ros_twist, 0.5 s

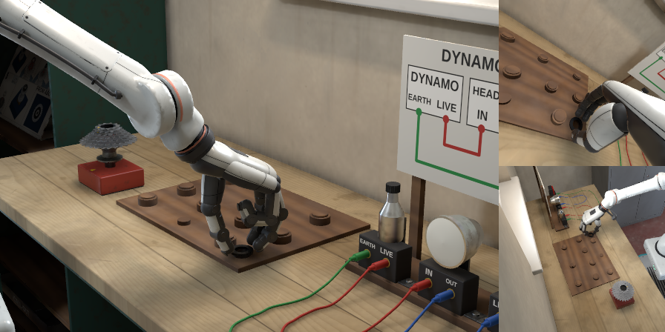R 549 -168 37, 3 1 -100, 100 -1 3, 29, tips 22 41 176, 34 92 178, 9 91 178, -14 57 94, -30 55 85. Camera 16 -1311 581, 41 86 -31, 90 -43 -1

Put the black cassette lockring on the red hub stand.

twist: {linear: {x: 0.003, y: 0.000, z: 0.000}, angular: {x: 0.00, y: 0.00, z: 0.00}}
gripper: {position: 0.015}
thumb: {thumb_x: -0.001, thumb_y: 0.017, thumb_z: -0.004}
index: {index_x: 0.000, index_y: -0.009, index_z: -0.002}
middle: {middle_x: 0.000, middle_y: -0.009, middle_z: -0.003}
ring: {ring_x: 0.000, ring_y: 0.000, ring_z: -0.008}
little: {little_x: 0.001, little_y: 0.000, little_z: -0.009}
